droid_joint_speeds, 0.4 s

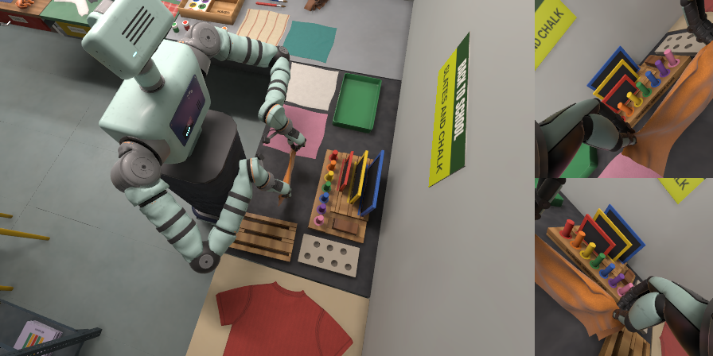R joints 48 42 -59 126 64 -118 120, 407 -104 156, 0 0 -100, 100 -3 0, 0, tips 15 37 102, 17 50 105, 4 45 105. L joints 48 40 -59 125 63 -116 116, 411 89 156, 0 1 -100, -100 2 0, 0, tips 14 -33 105, 18 -41 105, 3 -38 103. Torso joints 324. Base. Camera 486 -372 1049, -16 32 -93, 96 28 -6

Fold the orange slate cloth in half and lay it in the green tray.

[0.02, -0.03, -0.01, -0.02, 0.01, -0.04, 0.02, 1.00, 0.000, 0.000, 0.000, 0.000, 0.000, 0.000, 0.000, 0.000, 0.000, -0.02, 0.03, 0.01, 0.01, -0.01, 0.04, -0.02, 1.00, 0.000, 0.000, 0.000, 0.000, 0.000, 0.000, 0.000, 0.000, 0.000, 0.000, 0.006, 0.109, 0.000]
